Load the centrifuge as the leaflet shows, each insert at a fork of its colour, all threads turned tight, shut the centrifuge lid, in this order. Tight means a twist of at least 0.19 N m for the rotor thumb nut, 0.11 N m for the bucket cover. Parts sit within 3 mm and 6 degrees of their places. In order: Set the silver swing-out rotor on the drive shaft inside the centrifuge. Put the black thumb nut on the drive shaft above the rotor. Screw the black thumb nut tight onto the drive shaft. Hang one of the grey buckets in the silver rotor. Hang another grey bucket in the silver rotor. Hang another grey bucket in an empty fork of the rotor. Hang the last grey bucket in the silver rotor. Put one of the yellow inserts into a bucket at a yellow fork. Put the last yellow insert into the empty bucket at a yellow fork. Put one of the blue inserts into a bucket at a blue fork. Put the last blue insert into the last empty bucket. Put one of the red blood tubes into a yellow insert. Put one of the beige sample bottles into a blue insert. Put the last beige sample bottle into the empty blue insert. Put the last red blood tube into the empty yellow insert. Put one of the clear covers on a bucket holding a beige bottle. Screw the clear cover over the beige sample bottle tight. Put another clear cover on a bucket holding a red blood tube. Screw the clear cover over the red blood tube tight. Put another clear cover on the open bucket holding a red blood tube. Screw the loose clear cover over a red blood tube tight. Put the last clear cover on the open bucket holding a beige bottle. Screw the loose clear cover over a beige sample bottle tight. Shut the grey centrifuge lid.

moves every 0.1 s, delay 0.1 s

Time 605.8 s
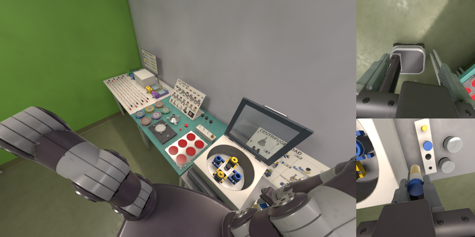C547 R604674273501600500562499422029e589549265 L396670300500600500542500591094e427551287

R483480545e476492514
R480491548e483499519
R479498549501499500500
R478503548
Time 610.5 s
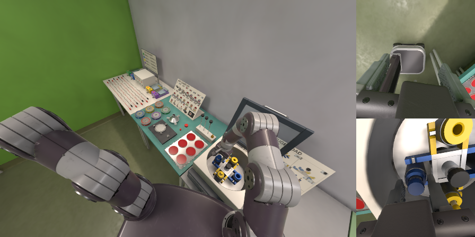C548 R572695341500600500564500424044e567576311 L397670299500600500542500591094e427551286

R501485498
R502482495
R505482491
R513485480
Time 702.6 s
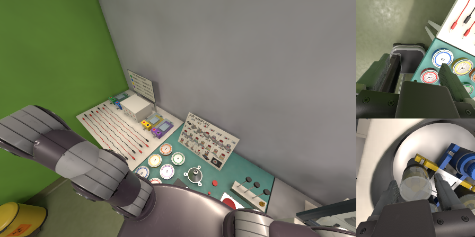C547 R662693217501600500510500400068e624579228 L396669300500600500542500591094e427550287

R500499501500449500500
R499500501500450500500
R500499500500450500500
R500499500500450500500
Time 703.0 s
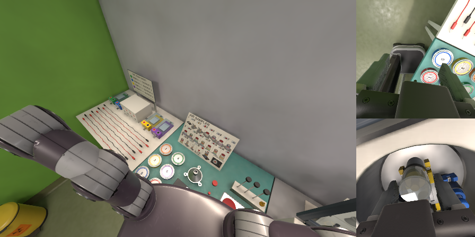C547 R662693218500600500576500435068e624579228 L396669300500600500542500591094e427550287

R500499500500449500500
R500499501500449499500
R500499501500450499500
R499500500500450500500
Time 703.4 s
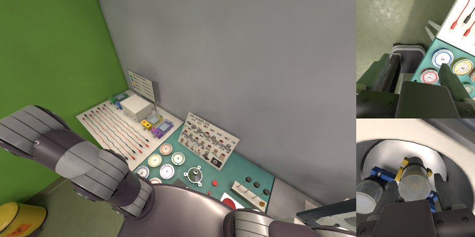C547 R662693217501600500600499507068e624579228 L396669300500600500542500591094e427550287

R499500500500450500500
R499499501500451500500
R500499501500456500482
R500499500500474500500
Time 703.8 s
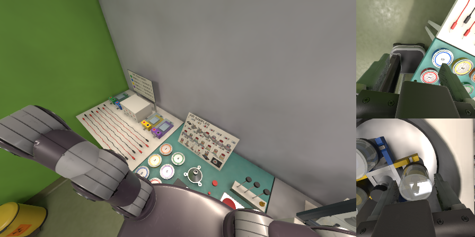C547 R662693217500600500568500574068e624579228 L396669300500600500542500591094e427550287

R500499500500491500500
hold
hold
hold
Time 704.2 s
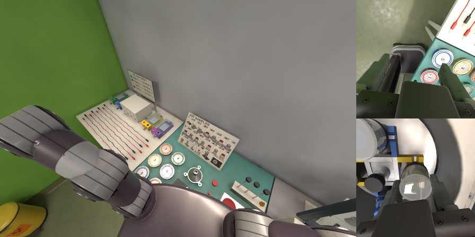C547 R662693217500600500548500588054e624579228 L396669300500600500542500591094e427550287

R499500501500522500500
R499500501500543500500
R499500501500550500500
R500500501500551500500
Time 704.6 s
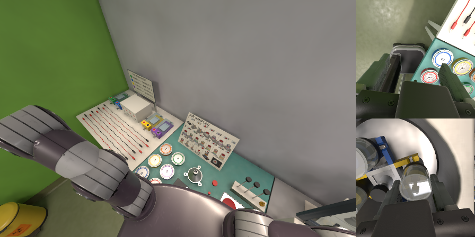C547 R662693217501600500580500561054e624579228 L396669300500600500542500591094e427550287

R500500501500551500500
R500500501500552500500
R501500501500552500500
R501500501500551500500
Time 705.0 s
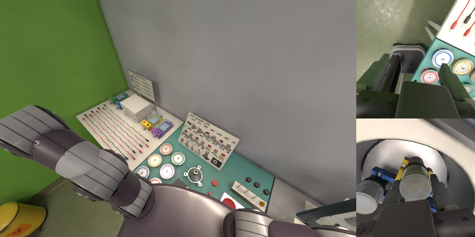C547 R662693217500600499599500486054e624579228 L396669300500600500542500591094e427550287

R501500501501551500500
R500500501501552500500
R501500501500552500500
R501500501500551500500
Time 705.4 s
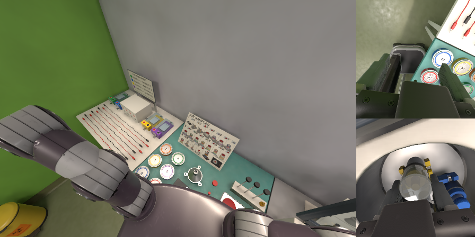C547 R662694217500600500561500420054e624580228 L396669300500600500542500591094e427550287

R500500501500551500500
R500500500500551500500
R500500500500548500500
R500500501500541500514
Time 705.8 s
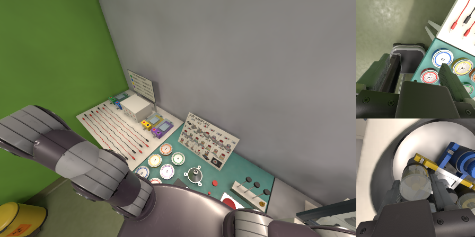C547 R662694217500600500488500401054e624580228 L396669300500600500542500591094e427550287

R500500501500524500500
hold
hold
R500499500500496500500
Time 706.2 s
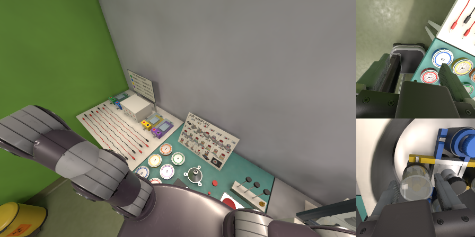C547 R662694217500600500459500409068e624580228 L396669300500600500542500591094e427550287

R499499500500479500500
R499500501500461500500
R500500501500451500500
R500499500501449499500
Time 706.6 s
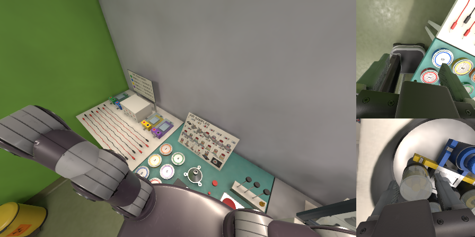C547 R662694217500600500498500400068e624580228 L396669300500600500542500591094e427550287

R499499500501449500500
R499499500500449500500
R500499501500449500500
R500499501500450499500
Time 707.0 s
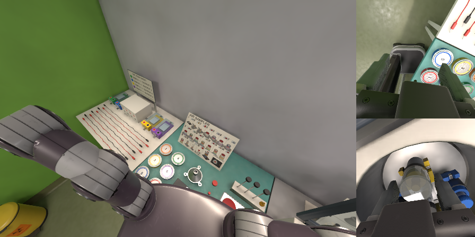C547 R662694217500600500569500428068e624580228 L396669300500600500542500591094e427550287

R499500501500450499500
R499499500500449500500
R500499500500449500500
R500499501500449500500
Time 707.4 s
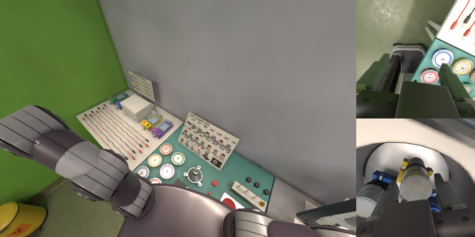C547 R662694217500600500600500497068e624580228 L396669300500600500542500591094e427550287

R499499501500449499500
R500499500500450499500
R500499500500451500500
R500500501500456500482
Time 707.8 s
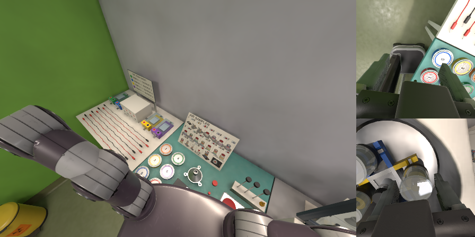C547 R662694217500600500574500567068e623580228 L396669300500600500542500591094e427550287

R499500501500473500500
R499499500
hold
hold
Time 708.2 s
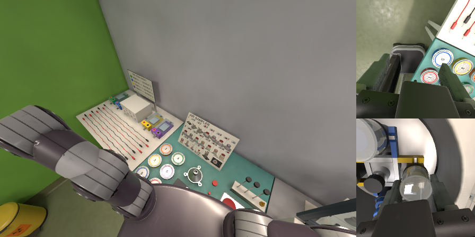C547 R662694217500600500548500588054e623580228 L396669300500600500542500591094e427550287

hold
hold
hold
R500499501500521500500
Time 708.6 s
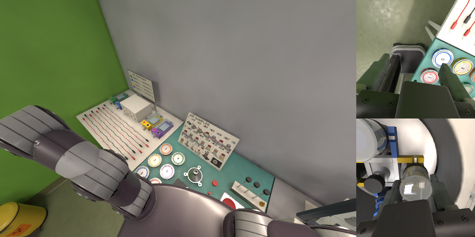C547 R662694217500600500549500587054e623580228 L396669300500600500542500591094e427550287

R500499501500543500500
R500499501500550500500
R499499501500551500500
R499499501500551500500
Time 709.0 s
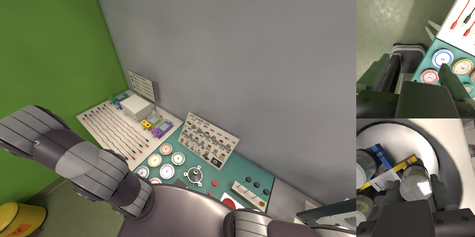C547 R662694217500600500590500544054e623580228 L396669300500600500542500591094e427550287

R500499501500551500500e503498499 Le501500500
R500499500500552500500
R500500500500552500500
R499499501500551501500
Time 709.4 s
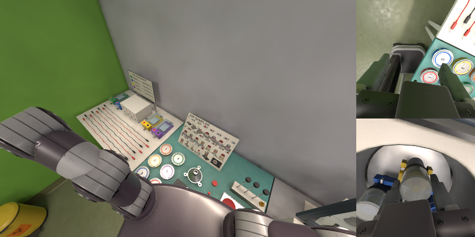C547 R662695217501600500595499467054e624580228 L396669300500600500542500591094e427551287

R499499501500551501500
R500500501500552500500
R500500500500552500500
R500499500500551500500
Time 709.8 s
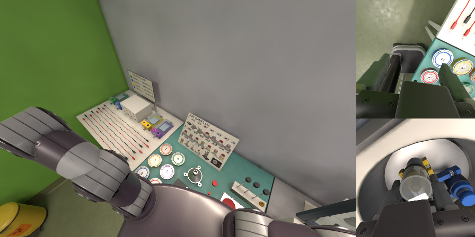C547 R662695217501600500544499410054e624581228 L396669300500600500542500591094e427551287

R500499501500551500500
R499499502501548500500
R498499501501542500500
R498499502501525500500
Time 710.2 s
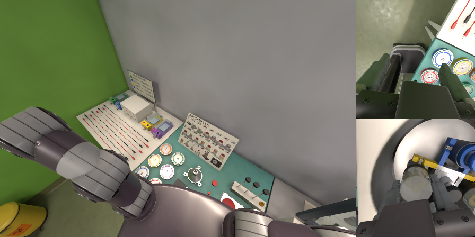C547 R662695217501600500474500403055e624581228 L396669300500600500542500591094e427551287

R498500502500510501500
hold
hold
R499500501501501500514
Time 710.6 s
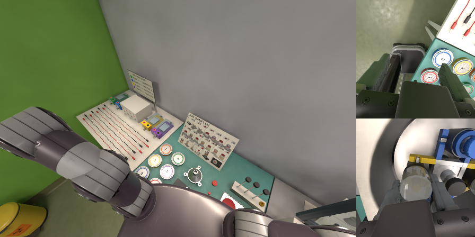C547 R662695217500600499460500408054e624581228 L396669300500600500542500591094e427551287

hold
hold
R500499501
hold
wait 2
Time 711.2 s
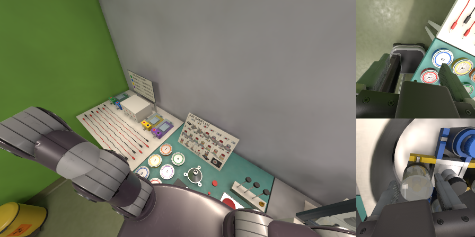C547 R662695217500600500459500409068e624581228 L396669300500600500542500591094e427551287

R499491500
R499481501
R497473502500499500500
R494469505500498500510
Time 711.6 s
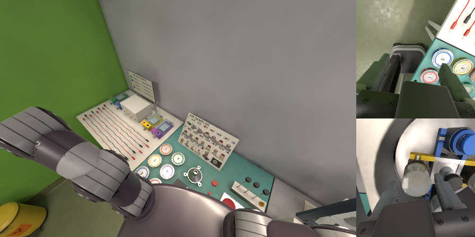C547 R662690218500600500459500409068e622578228 L396669300500600500542500591094e427551287

R484472512500494501500
R472479520500490501500
R465489526500487500500
R463496528500486500500
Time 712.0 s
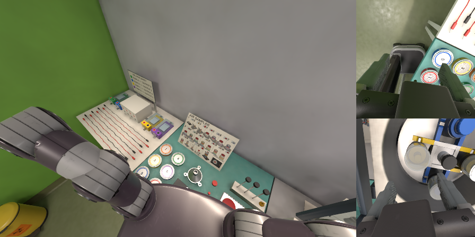C547 R653679224500600500470500405078e616566232 L396669300500600500542500591094e427551287

R469499522500489501500
R480500515500493501500
R490501507501496501500
hold
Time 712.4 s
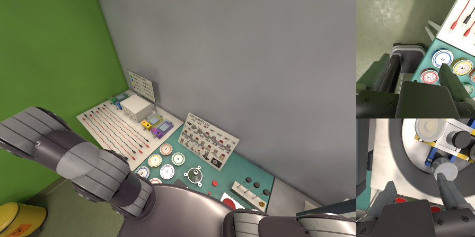C547 R642679232500600500484500401078e611560237 L396670300500600500542500591094e427551287

R500500500
hold
hold
B495500500
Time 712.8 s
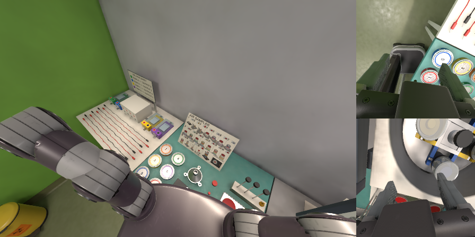C547 R642679232500600501484500401078e611560237 L396669300500600500542500591094e427551287

B487499500
B477497500
B468496500
B460495501
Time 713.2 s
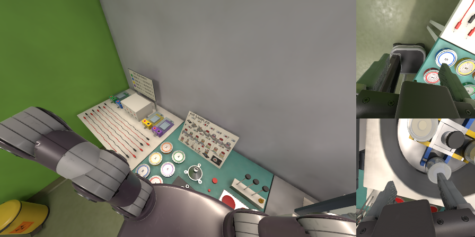C548 R642679231500600500484500401078e611560237 L396670299500600500542501591094e427551286

B453495501
B447494500
B442494500
B438493501
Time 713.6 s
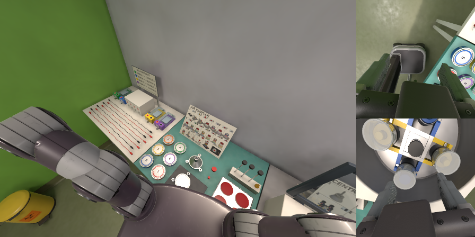C548 R642679232500600500484500401078e611560240 L396670299500600500542500591094e427551289

B436493501
B435492501
B435492501
B436493500
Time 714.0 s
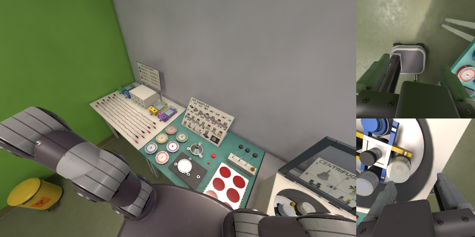C547 R642679232500600501484501401078e612560241 L396669300500600500542500591094e428551291

B439494500
B443494501
B449494501
B456495500
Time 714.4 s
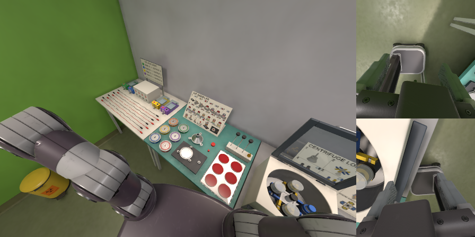C547 R642679232500600501484501401078e612560241 L397669300500600500542500591094e428551291

B463496500
B471497501
B480497501
B490498500
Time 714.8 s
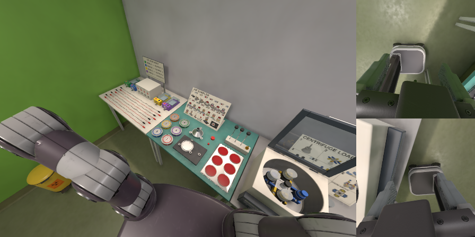C547 R642679233500600501484501401078e611560240 L397669300500600500542500591094e427551289

B497497500
B498491500
B496481500
R502501498500500500500 B493471500
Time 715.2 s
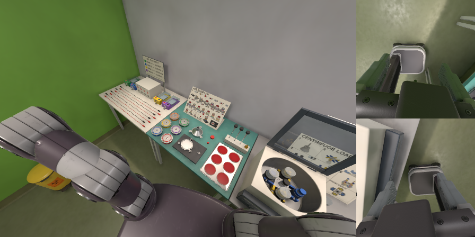C548 R642679232500600500484500401078e612560236 L397670299500600500543500591094e427551286

B490462501
B487453501
B485447501
B485442501
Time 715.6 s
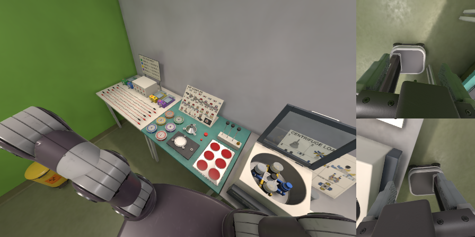C547 R642679232500600500484500401078e609561238 L397670300500600500542500591094e425551288

B484438501
B483436501
B483436501
B484437501
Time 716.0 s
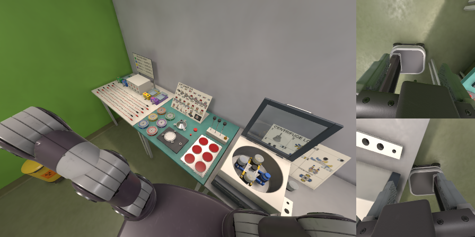C547 R642679232500600500484500401078e608560239 L396670300500600500542500591094e424551288

B484439501
B485443501
B487450501
B489458501
